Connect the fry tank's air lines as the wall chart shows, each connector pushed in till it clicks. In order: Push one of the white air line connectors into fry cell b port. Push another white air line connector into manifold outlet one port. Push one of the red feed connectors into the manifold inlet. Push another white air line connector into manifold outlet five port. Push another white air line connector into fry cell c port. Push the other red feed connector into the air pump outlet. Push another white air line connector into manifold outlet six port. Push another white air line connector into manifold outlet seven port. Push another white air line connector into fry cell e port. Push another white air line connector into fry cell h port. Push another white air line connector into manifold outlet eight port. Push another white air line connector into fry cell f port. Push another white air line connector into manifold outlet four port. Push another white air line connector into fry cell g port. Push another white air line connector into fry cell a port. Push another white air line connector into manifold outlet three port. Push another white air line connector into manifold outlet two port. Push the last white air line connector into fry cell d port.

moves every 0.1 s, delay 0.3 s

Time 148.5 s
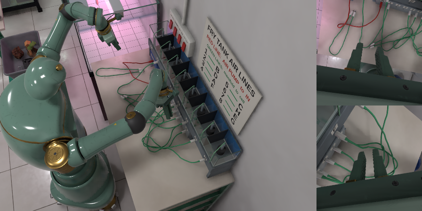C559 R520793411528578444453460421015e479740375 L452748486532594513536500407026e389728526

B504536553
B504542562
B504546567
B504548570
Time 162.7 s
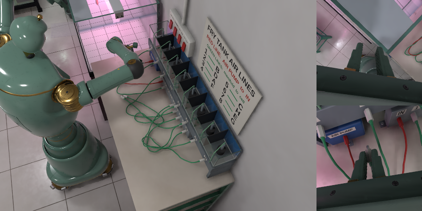C559 R480808513564576510523493403011e476745447 L373748559522594526577500436026e298728562

R516498450502491500500
R519502451502493500500
R524508455502496500500
R529514459502501499500
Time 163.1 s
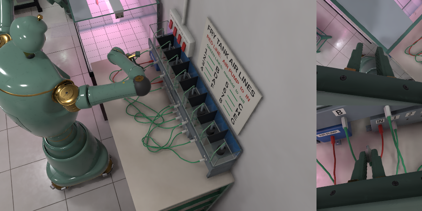C559 R483804493560577522537498407011e484744420 L373748559522594526577500436026e298728562

R531520464501504498500
R532523469501506497500
R531524476501506497500e493506482
R527523484500504498500e497502492
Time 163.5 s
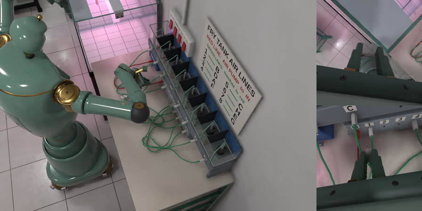C559 R493808473559576528542501409011e481751390 L373748559522594526577500436026e298728562

R522522492500502499500
R519521498
R516519501
R514517502
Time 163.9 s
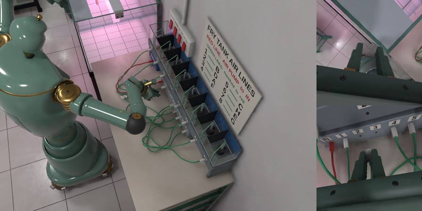C559 R506818462563574524535500406011e478754381 L373748559522594527577500436026e298728562

R510513501
hold
hold
R500499500
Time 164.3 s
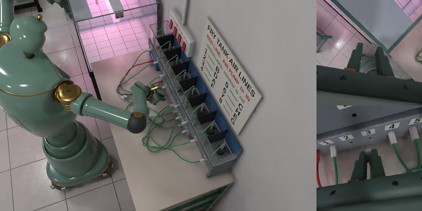C559 R514827461564573524535500406011e479756384 L373748559522594527577500436026e298728562

hold
hold
hold
hold
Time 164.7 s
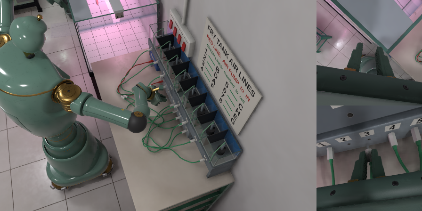C559 R515829461564573524535500406011e479756384 L373748559522594527577500436026e298728562

R502500498500500501500
R504501498
R505500498500501501500
R505500499499501501500
R506500501
